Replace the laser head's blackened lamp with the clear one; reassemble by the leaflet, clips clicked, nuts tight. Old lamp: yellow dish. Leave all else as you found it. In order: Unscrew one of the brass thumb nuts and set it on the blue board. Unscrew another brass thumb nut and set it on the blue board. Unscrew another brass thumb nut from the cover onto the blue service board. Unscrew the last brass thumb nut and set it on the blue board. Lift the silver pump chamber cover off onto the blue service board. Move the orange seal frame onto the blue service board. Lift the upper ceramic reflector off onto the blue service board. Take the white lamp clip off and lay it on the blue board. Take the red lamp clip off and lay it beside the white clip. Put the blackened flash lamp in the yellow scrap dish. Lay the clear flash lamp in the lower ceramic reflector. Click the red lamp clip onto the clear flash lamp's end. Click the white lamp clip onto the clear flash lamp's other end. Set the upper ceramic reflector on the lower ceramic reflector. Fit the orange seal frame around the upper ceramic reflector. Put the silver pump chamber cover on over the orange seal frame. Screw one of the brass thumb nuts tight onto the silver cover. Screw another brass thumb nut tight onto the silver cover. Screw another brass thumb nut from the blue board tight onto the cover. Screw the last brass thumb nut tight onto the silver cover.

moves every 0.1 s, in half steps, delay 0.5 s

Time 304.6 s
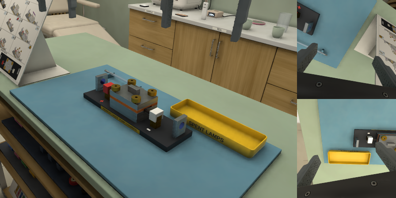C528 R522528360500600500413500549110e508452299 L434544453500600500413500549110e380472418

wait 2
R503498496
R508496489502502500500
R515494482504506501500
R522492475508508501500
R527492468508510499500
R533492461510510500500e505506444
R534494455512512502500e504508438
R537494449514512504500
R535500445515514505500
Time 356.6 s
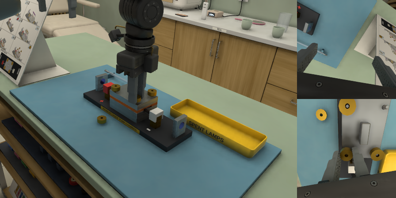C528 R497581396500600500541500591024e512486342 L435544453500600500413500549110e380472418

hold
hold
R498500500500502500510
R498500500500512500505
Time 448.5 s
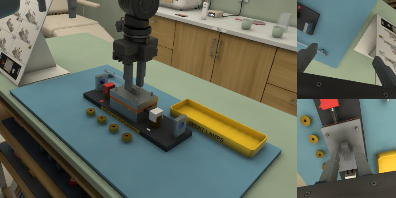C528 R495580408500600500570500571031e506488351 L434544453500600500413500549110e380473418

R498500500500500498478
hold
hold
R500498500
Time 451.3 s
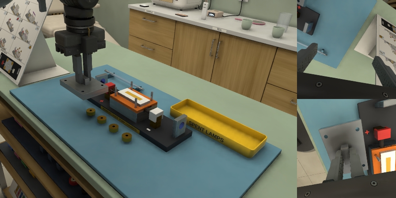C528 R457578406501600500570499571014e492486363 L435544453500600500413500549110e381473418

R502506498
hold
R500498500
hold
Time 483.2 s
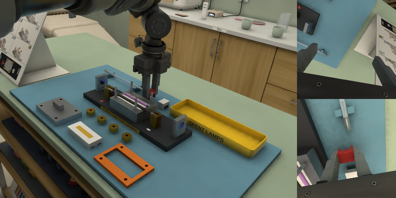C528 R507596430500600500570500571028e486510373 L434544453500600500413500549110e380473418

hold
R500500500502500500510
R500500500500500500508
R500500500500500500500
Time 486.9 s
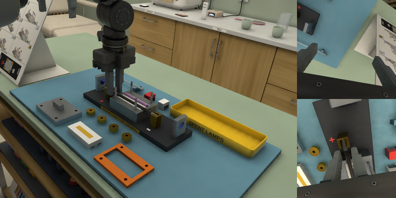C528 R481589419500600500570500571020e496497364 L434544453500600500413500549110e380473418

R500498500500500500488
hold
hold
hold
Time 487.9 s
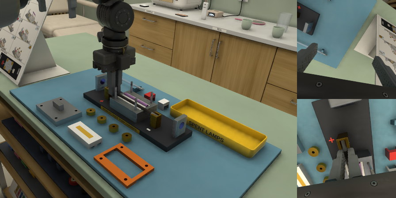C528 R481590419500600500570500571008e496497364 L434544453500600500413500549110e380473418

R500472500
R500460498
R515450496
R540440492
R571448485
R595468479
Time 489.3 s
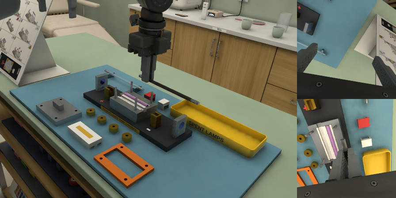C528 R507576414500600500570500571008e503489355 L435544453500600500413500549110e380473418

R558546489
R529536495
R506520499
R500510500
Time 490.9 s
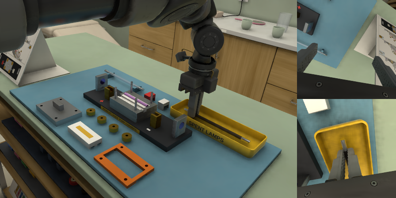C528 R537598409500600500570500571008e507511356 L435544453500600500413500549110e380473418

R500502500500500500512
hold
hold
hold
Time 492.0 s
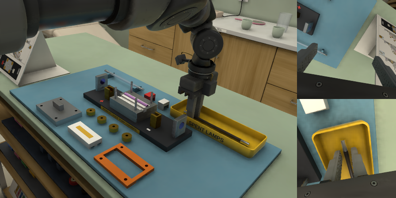C528 R537599409500600500570500571020e507511357 L434544453500600500413500549110e380473418

R476454522507500507500
R452456545514500514500
R429464564519500519500
R421474572521500522500
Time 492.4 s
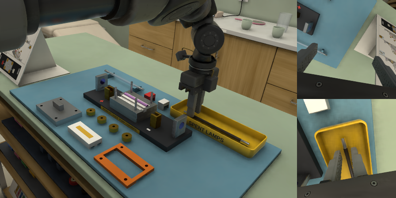C528 R537595409500600500570500571020e507508356 L434544453500600500413500549110e380473418

R417484576521500522500
R417492578521500522500
R417496578521500520500
R417498578521500520500
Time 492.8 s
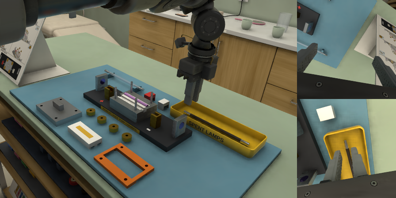C528 R533587412496600504570500571020e507504355 L435544453500600500413500549110e380473418

R415502577521500520500
R419508574521500522500
R429520565521500522500
R443528554519500519500
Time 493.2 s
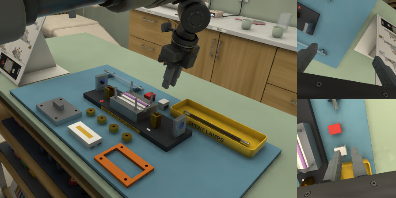C528 R518584427482597518570500571020e505504357 L434544453500600500413500549110e380473418

R466528533514500512500
R488524514
R500514502
R500508498
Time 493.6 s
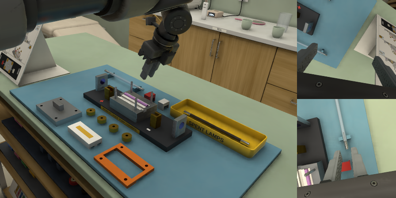C528 R501584441469590530570500571020e502509360 L434544453500600500413500549110e380473418

hold
hold
hold
R502510498
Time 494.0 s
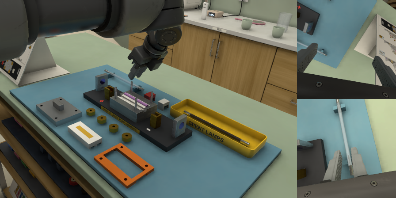C528 R493589449461584538570500571020e501517362 L435544453500600500413500549110e380473418

R502520498
R500526498
R498522500500498500500
R500516500
R500510500
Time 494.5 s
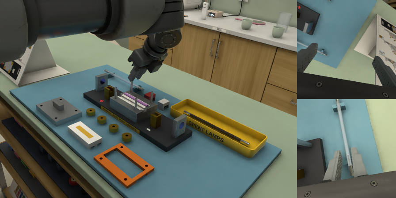C528 R493590449461584538570500571020e501518362 L434544453500600500413500549110e380473418

hold
hold
hold
R500500500500500500488
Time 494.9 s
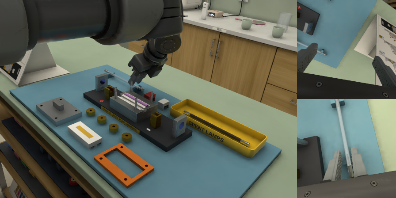C528 R494595448461584538569500572020e501520362 L435544453500600500413500549110e380473418

hold
hold
hold
hold
R498500500500500500497
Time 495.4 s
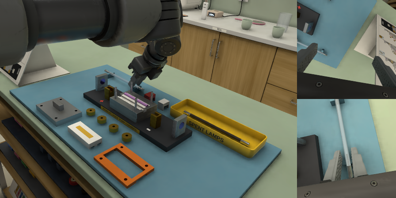C528 R494596448461584538569500572020e500521362 L434544453500600500413500549110e380473418

R498498500
R498492500
R500482500
R500472500
R501460496
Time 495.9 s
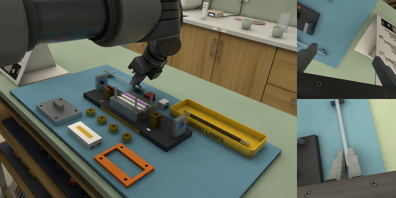C528 R494596448461584538569500572008e500521362 L434544453500600500413500549110e380473418

R504442474
R510428449
R518430416
R519444394
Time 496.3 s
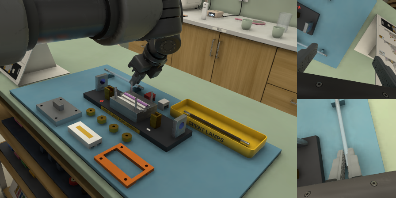C528 R493594448461584538569500572008e501520362 L435544453500600500413500549110e380473418

R521462380
R522474378
R520486376498502502500
R520496376
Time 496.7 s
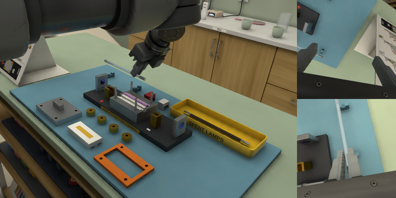C528 R495581440461584538570499572008e511511352 L434544453500600500413500549110e380473418

R519512382
R517528397
R511538435
R504536472
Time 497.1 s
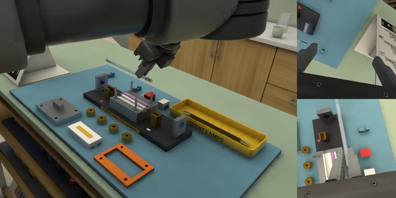C528 R499575417462584539570499571008e525509328 L435544453500600500413500549110e380473418

R500530498
R500524502
R500516500
R500508498
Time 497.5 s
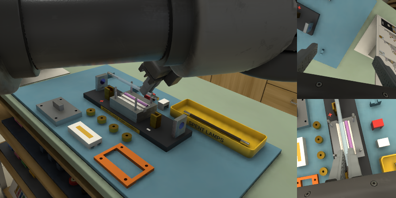C528 R503578399462584539570500571008e530511312 L435544452500600500413500549110e380473418

hold
hold
hold
hold
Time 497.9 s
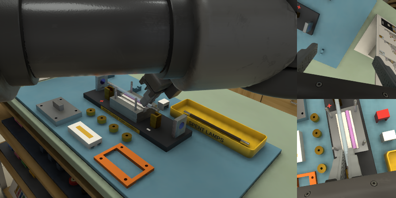C528 R503584398461584538570500571008e531515309 L434544453500600500413500549110e380473418

hold
R498502500
R498506500
R498510500
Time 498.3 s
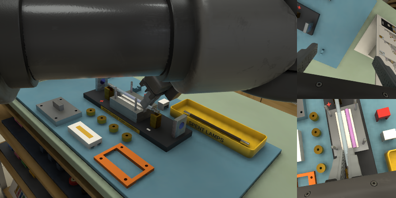C528 R503585397461584538570500571008e531515309 L435544453500600500413500549110e380473418

R500512500
R500514500
R500512500
R500510500
hold
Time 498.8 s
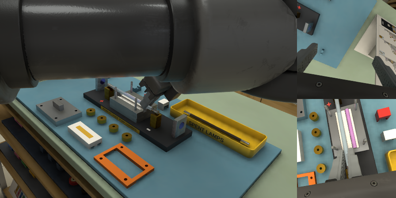C528 R503585397461584538570500571008e531515310 L435544453500600500413500549110e380473418

R500504500
hold
hold
R500502500500500500536
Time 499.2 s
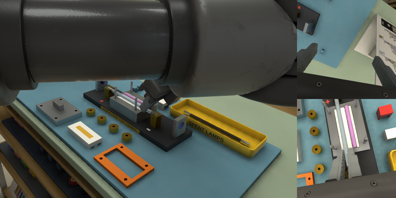C528 R503588397461584538570500571008e531516310 L435544453500600500413500549110e380473418

hold
hold
hold
hold
hold
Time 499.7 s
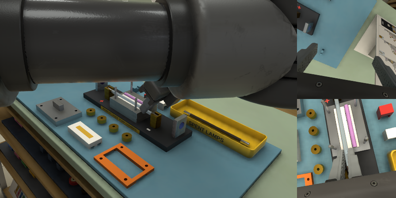C528 R503588397461584538570500571008e531517310 L434544453500600500413500549110e380473418

hold
hold
R500498500
R502492498
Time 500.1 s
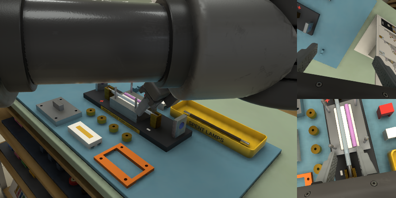C528 R503589397461584538570500571044e531517310 L434544453500600500413500549110e380473418

R505486495
R505482495
R501482496
R500478500
R500472500
R500466500
R499462506498500498500
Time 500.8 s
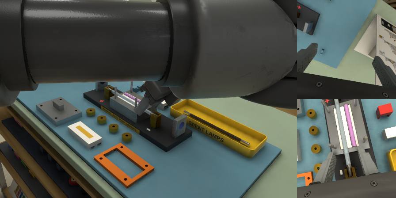C528 R504587397461584538570500571044e531516309 L434544453500600500413500549110e380473418

R502464535490500488500
R505474570477500478500
R506492598470500471500
R507510610469500469500
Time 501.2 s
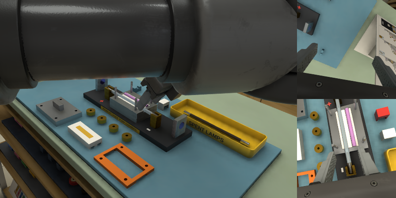C528 R504583397461584538570500571044e531514308 L434544453500600500413500549110e380473418

R507528610469500469500
R508540601469500469500e358480690
R509556581469500467500e342508673
R509562558471500467500e339532646
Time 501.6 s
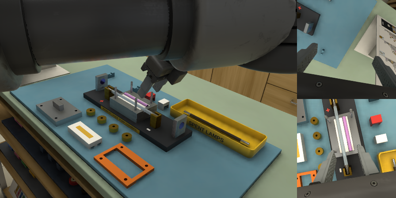C528 R505577402467588533570500571044e529508318 L435544452500600500413500549110e380473418

R503554533481500477500
R503532517
R506516503
R504508499
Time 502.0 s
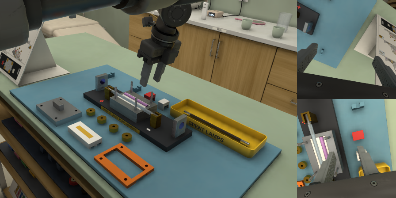C528 R506582424487599511570502571044e501502361 L435544453500600500413500549110e380472418

hold
hold
hold
hold
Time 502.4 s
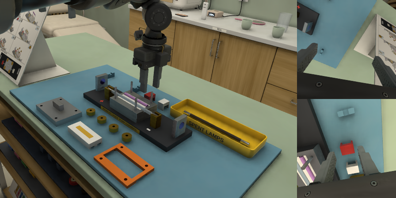C528 R507591431499600500570501571044e486508372 L434544453500600500413500549110e380473418

R500500498
R500506498
R498520500
R498528500
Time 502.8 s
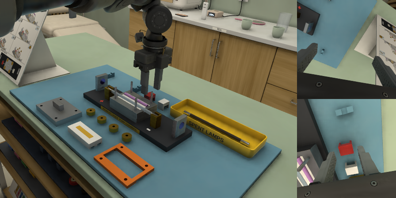C528 R507592430500600500570500571044e486509372 L435544453500600500413500549110e380473418

R500530500
R502522500
R500516500
hold
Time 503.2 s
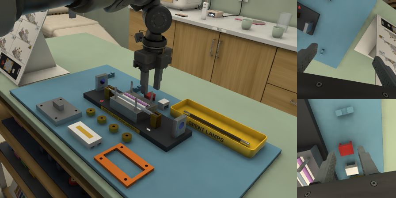C528 R507592430500600500570500571044e486509372 L435544453500600500413500549110e380473418

R500502500
hold
R500500500
hold
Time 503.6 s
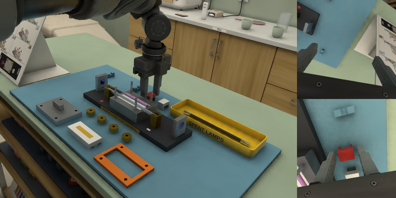C528 R507597430500600500570500571044e486512373 L435544453500600500413500549110e380473418

R500500500500500500478
hold
hold
hold
R498498500
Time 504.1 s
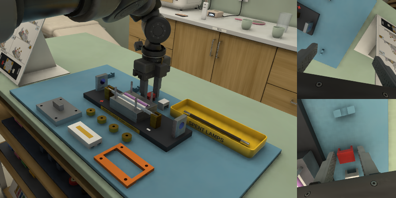C528 R507598431500600500570500571044e486513373 L435544453500600500413500549110e380473418

R498494500
R500490500500500500490
R500486500
R498478498
R492450497495500503500
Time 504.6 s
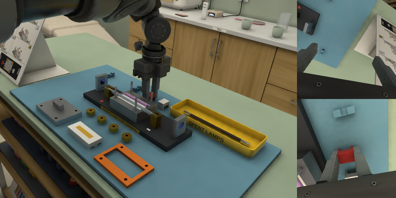C528 R507598431500600500570500571029e486513373 L434544453500600500413500549110e380473418

R485420495493500507500
R459402493491500509500
R430410485491500509500e493422491
R403442476491500509500e507426481
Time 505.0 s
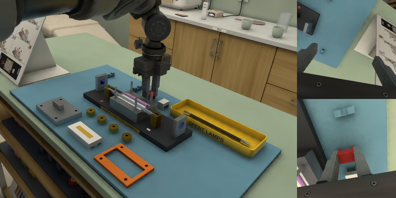C528 R507596431500600500570500571028e486512373 L434544453500600500413500549110e380473418

R389476472491500509500e511448482
R391514474490500511500e505484493
R406538481490500511500
R441542486
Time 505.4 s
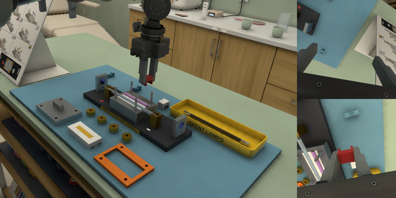C528 R502582430496600496570506571028e483504374 L435544453500600500413500549110e380473418

R475530494
R496514497500500502500
R500508498
hold
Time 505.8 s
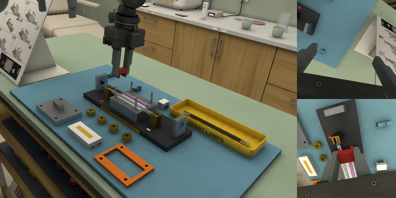C528 R482578425491599490570514570028e484494371 L434544452500600500413500549110e381473418

hold
hold
R500500500
hold
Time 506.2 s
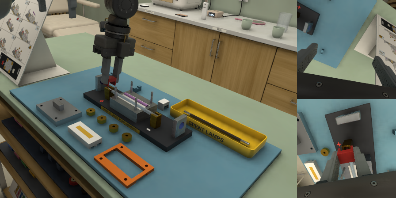C528 R477584423488598488569517570028e484497372 L435544453500600500413500549110e381473418

R500504500
R500508500
R500510500
R500508500
R498504498
